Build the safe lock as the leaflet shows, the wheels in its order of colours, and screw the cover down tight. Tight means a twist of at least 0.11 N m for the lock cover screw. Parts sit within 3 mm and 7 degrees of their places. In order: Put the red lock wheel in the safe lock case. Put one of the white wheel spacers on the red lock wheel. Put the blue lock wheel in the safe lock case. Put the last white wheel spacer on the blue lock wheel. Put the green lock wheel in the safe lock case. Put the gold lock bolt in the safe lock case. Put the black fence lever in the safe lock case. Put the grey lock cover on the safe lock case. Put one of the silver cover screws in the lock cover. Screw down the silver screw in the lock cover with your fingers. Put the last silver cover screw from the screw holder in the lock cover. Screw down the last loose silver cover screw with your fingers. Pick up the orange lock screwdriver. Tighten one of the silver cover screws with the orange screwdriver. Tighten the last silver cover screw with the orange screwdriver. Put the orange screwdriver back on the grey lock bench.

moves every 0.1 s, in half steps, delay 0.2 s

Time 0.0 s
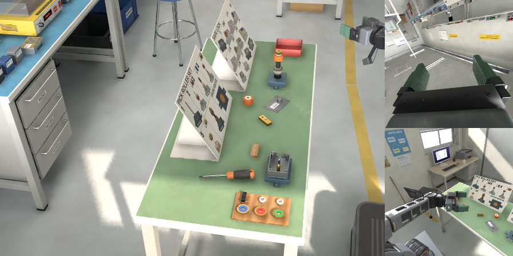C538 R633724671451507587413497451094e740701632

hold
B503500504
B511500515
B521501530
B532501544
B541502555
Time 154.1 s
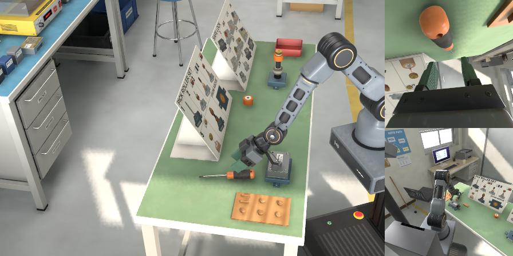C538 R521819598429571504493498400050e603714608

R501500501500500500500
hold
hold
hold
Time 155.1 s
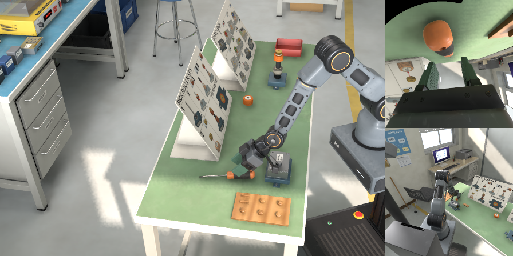C538 R521823597430571504495500400050e601717607

R500528500
R500518500
hold
hold
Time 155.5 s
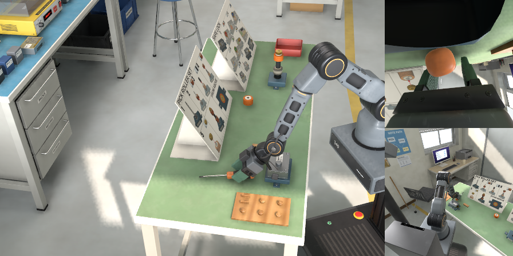C538 R521831597430571504495500400050e596722606

R499502501500500500470
hold
hold
hold
hold
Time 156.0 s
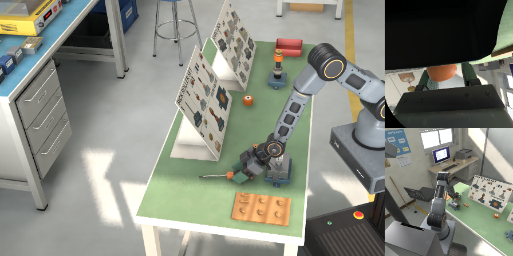C538 R522831597430571504495500400050e596722606

hold
hold
hold
hold
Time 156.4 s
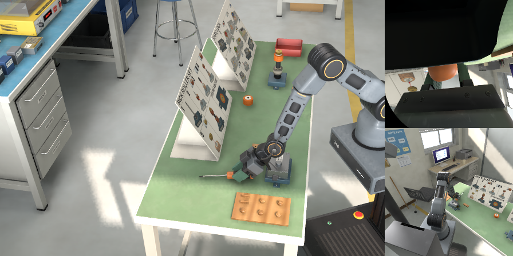C538 R522831597430571504495500400033e596722606

hold
R499480501
R500458503
R505432510500502500500
R512418519501506501500
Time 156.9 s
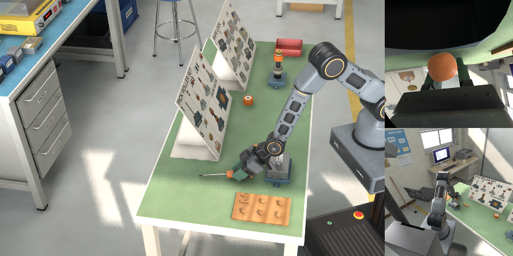C538 R522827598430571504495500400033e598719607

R524412536502518504500
R535414551500530506500
R541418562502536507500
R545422569503540506500
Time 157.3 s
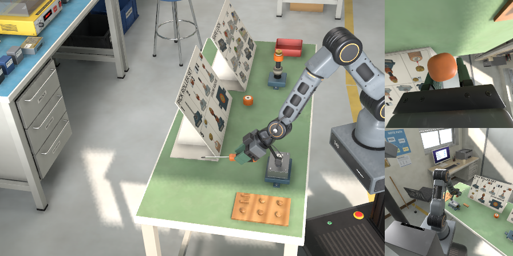C538 R525812603429570510486500401033e608711610

R551426572503542506500
R557430571503542503500
R564436570500546497500
R572444566498550490500
